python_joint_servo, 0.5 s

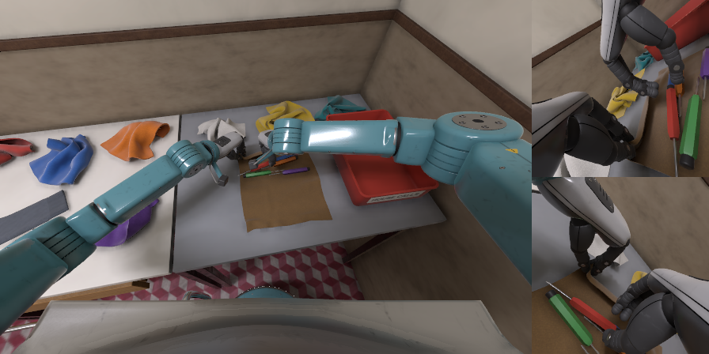R joints 80 17 -98 91 35 -63 69, 537 -11 48, 2 -6 -100, 94 33 0, 23, tips 15 29 124, 21 66 125, 4 68 125. L joints 39 30 -52 94 23 -37 23, 568 84 29, 29 -18 -94, -80 49 -35, 0, tips 16 -39 125, 23 -53 126, 4 -49 126. Torso joints 292. Base. Head 0 57. Camera 144 0 554, 54 0 -84, 0 -100 0
right.servo_j([1.390, 0.304, -1.710, 1.581, 0.615, -1.101, 1.204])
right.gripper.move(0.023)
right.move_thumb(0.015, 0.029, 0.124)
right.move_index(0.021, 0.066, 0.125)
right.move_middle(0.004, 0.068, 0.125)
left.servo_j([0.686, 0.516, -0.904, 1.635, 0.399, -0.652, 0.403])
left.gripper.move(0.000)
left.move_thumb(0.016, -0.039, 0.125)
left.move_index(0.023, -0.053, 0.126)
left.move_middle(0.004, -0.049, 0.126)
torso.move(0.292)
base.move(0.000, 0.000, 0.000)
head.move(0.000, 1.000)

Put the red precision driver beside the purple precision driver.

right.servo_j([1.380, 0.292, -1.714, 1.583, 0.595, -1.111, 1.220])
right.gripper.move(0.026)
right.move_thumb(0.015, 0.026, 0.125)
right.move_index(0.021, 0.068, 0.126)
left.move_thumb(0.016, -0.055, 0.120)
left.move_index(0.020, -0.040, 0.121)
left.move_middle(0.005, -0.044, 0.124)
